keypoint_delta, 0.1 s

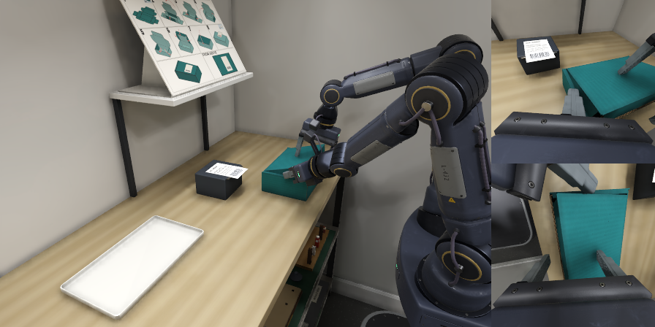R 212 431 972, -19 98 10, -87 -21 45, 91. L 123 445 882, -54 51 67, 78 0 63, 0. Base. Camera 528, -1 42 91, 100 1 0

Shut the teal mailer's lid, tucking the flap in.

R499510501512495494517511491 L499505501502503499502503499 B500500500
